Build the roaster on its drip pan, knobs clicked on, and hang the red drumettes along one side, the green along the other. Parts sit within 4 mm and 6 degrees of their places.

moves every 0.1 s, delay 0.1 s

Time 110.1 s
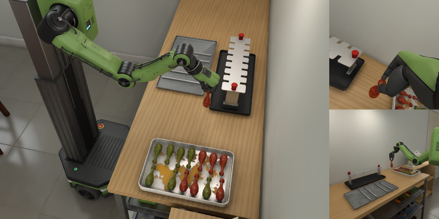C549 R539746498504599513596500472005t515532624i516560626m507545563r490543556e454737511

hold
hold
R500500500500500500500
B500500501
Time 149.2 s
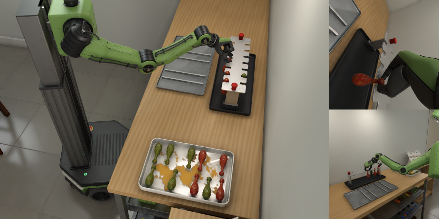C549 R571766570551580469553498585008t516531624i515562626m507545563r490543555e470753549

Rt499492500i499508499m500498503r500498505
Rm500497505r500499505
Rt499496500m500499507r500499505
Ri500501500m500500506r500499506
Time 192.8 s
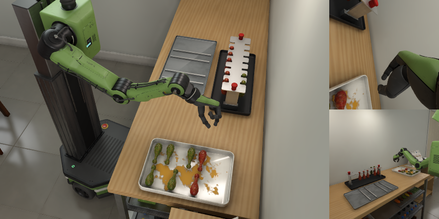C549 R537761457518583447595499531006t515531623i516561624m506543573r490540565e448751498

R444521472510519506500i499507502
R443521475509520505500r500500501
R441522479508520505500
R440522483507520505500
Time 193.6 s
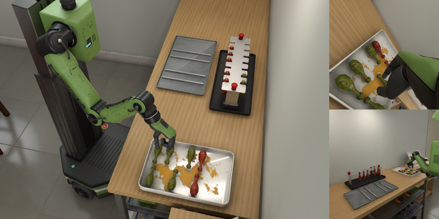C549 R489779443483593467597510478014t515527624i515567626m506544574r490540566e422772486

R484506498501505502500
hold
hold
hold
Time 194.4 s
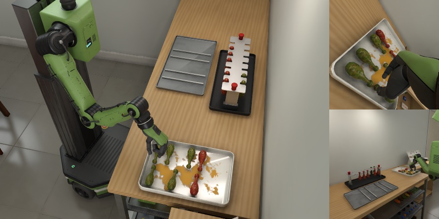C549 R482789442480593469595511472014t515527624i515567626m506544574r490540566e412778486

R499528500500500499500
R500520501
R500510501
hold
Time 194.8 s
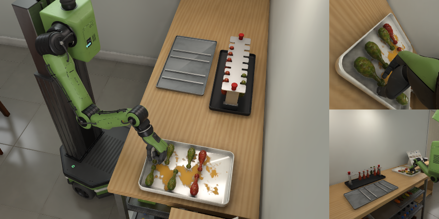C549 R482798442481593469595510472013t515527624i515567626m506544574r490540566e408781488

hold
Rt499503501i500495500
Rt499504500i500494500
Rt500505500i501494500
R500501500t500505500i501493500
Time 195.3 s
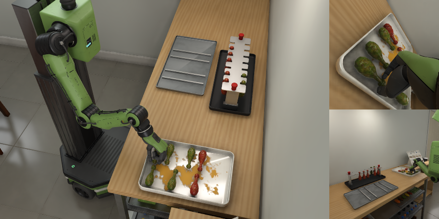C549 R482798442481593469595510472009t515529624i515563626m506544574r490540566e408781488

Rt501502500i501496499
Rt501504499i501494498m500500498r500500498
Rm500500497r500500497
Rm500500497
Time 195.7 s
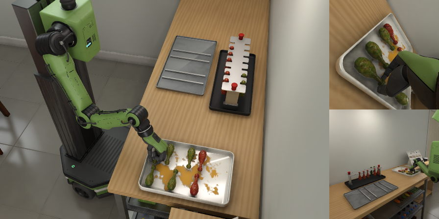C549 R482798442481593469595510472008t515530625i516561626m506544573r490540565e408781488

R500500500500500500500t500504499m500500497r500500497
R499495501498500496500
R499489502496500493500
R499482504497500493500
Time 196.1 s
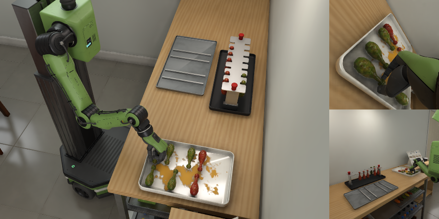C549 R482797442484593467596506472008t515530625i516561626m507544570r490540561e406782489

R501477506498500496500
R502476508500500498500
R503478511502500499500
R504481513503500499500
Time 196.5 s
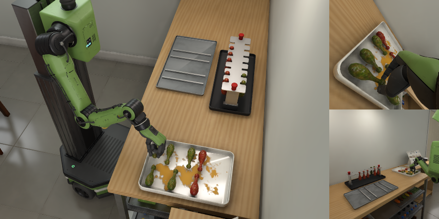C549 R483789444490593466596500472008t515530625i516561626m507544570r490540561e407781489

R503484513503499499500
R502490508
R501497503501500500500
hold
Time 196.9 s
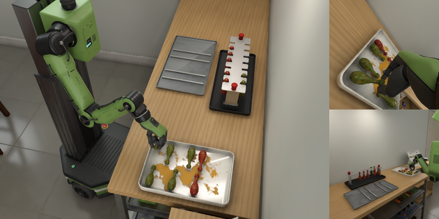C549 R484782449491594469596500472007t515530625i516561625m507544569r490540561e411780490

hold
Rt501506498m500500499r500501499
R500498500t501511497i501491497m500500497r500501498
R500488500t501513496i502488496r500501498
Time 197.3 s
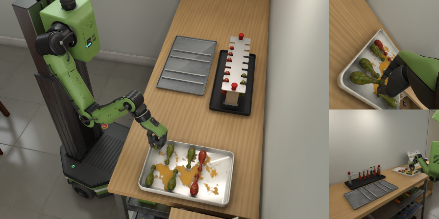C549 R484782449491595469596500472007t515530624i516561625m507544569r490540561e411780490

R502476497499500500500m500500497r500501497
R510468486495498500500t501513496i502488496m500500497
R518465472491495500500m500500497r500501498
R525468459487493500500m500501498r500501498
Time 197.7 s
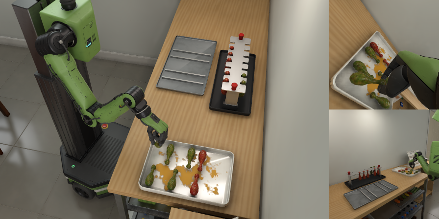C549 R487772445492593464597499474006t515532624i516560625m507544565r490542557e419774484

R527472450485492500500t501515496i502485495m500501498
R526474446483493500500t502518494i503482493
R523472445482493500500t502520493i504479492
R520470445482493501500t502523491i504477490
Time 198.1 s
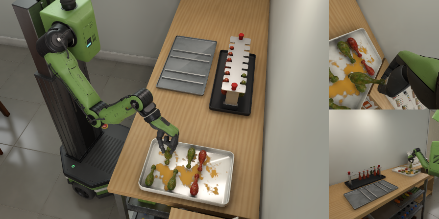C549 R498759423496583444599495485006t515532624i516560625m507545563r490543556e425762475

R517468445482494501500t502525490i504475489
R513469447483495501500t503526489i501473487
R509470451484496501500t507525490
R505475461487497501500
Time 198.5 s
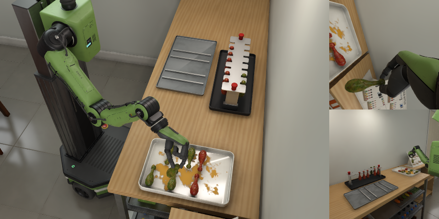C549 R504747402499569427600495494004t512533623i519559625m507545563r490543556e429752468

R502482474490498501500
R500491487
R500497496t505519493i502481492
Rt504512496i500489496
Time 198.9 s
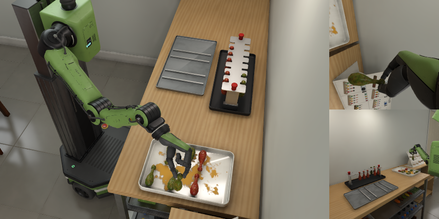C549 R506739389500558418600496498005t515533624i517559625m507545563r490543556e430745464

hold
Rt501512496
B500500505
B500500515
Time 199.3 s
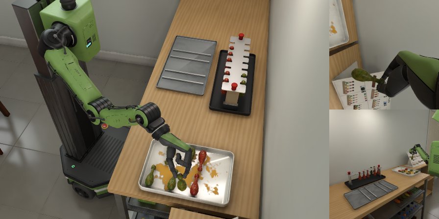C549 R506739389501558418600496498005t518532624i516560625m507545563r490543556e430745464

B500500527
R502500502t499511497 B500500538
B500500547
R501499501 B500500556
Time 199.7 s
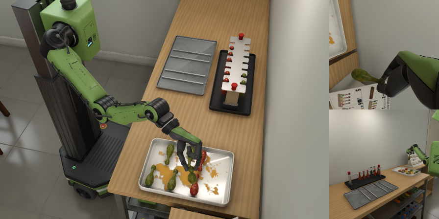C549 R521739401508558419600495507006t518532624i516560625m507545563r490543556e441745470

B500500563
R501499501 B500500569
B500500574
R500500502 B500500578
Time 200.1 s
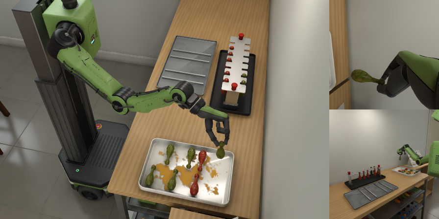C549 R547739426521558421597495523006t517532624i516560625m507545563r490543556e454745480

R500500501499500500500t499512496 B500500580
R500500501 B500500581
B500500579
R500500501500500500500 B500500577
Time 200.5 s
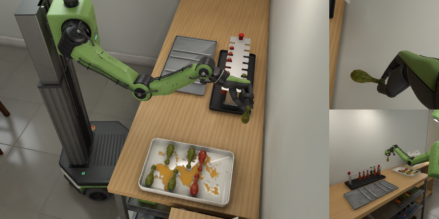C549 R578739475542557429588496548006t516532624i516560625m507545563r490543556e476745505

B500500573
R499499500 B500500568
B500500561
B500500553
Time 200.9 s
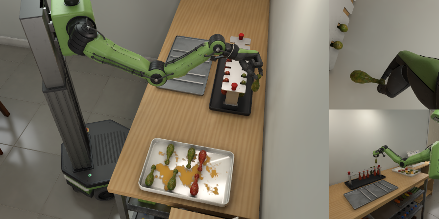C549 R593739519556557440575496566006t516532624i516560625m507545563r490543556e487745526

B500500544
R500499499 B500500533
B500500523
B500500512
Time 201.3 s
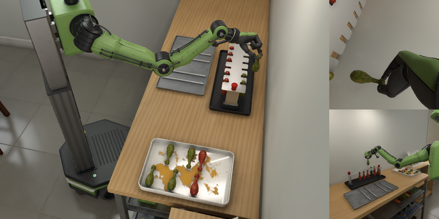C549 R597739545563557447567496574006t516532624i516560625m507545563r490543556e491745537

R499500499
hold
hold
hold
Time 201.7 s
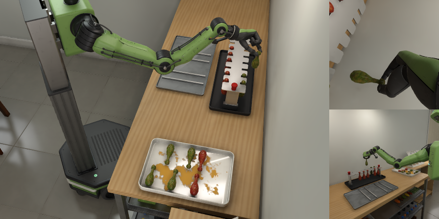C549 R597739547563557448566496575006t516532624i516560625m507545563r490543556e491745538

Rt499512497i502487496
hold
hold
R501511503
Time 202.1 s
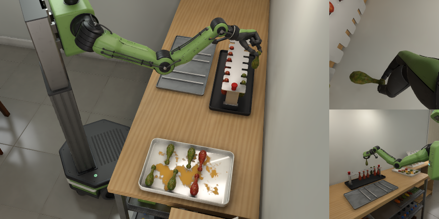C549 R597739547563557448566496575006t515532624i516560625m507545562r490543556e491745538

R502523506500498500500
R502537508499498501500
R501544509499497501500
R496544508
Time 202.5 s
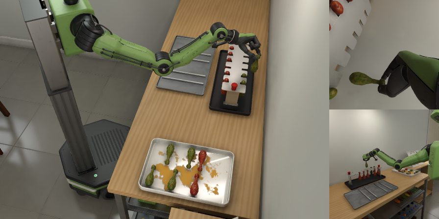C549 R598750550564557449564497577006t514532624i516560625m507545562r490543556e488751538

R491538506500498500500
R484526505500498500500
R480516505
R480508505500499500500
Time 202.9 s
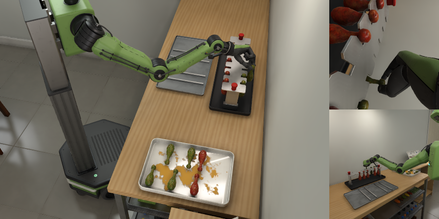C549 R593764552565557451562497578006t514532624i516560625m507545562r490543556e482760536

R483504504500499500500t501509497i501491497
R490502502t500503499i500497499
Rt500499500i500501500
R500500500t500498500i500502500
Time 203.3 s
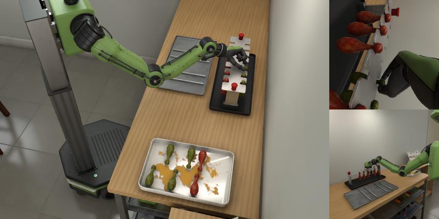C549 R587766554566557451561497579007t514531624i515561626m507545562r490543556e478764535

Rt500497500i500503500
Rt500496500i500504500
Rt500494500i499508500m500499505r500498504
Rm500499504r500497506
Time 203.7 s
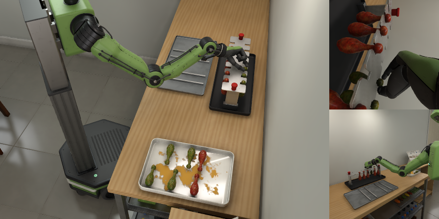C549 R587766554566557451561497579013t514527624i515565626m507545563r490543556e479764535

Rt501497500i500504500m500498508r500498508
Rm499499507
Rm499500506r500500504
Rm500500502
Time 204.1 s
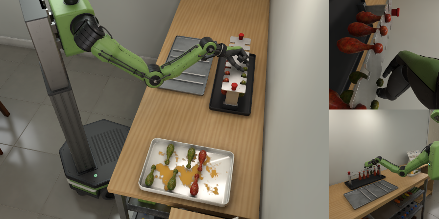C549 R587766554566557451561497579018t515523624i515570626m506543572r490540564e479764535

Rm500501502
hold
hold
R500489501
R500478501
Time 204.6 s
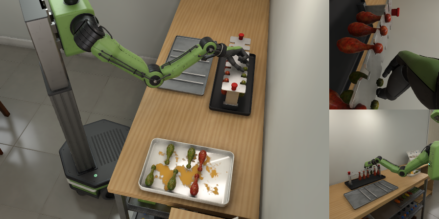C549 R587766554566557451561497579019t515523624i515571626m506544574r490540566e479764535

R500473500
R500475500499500500500
R500484500
R500494500500500500500
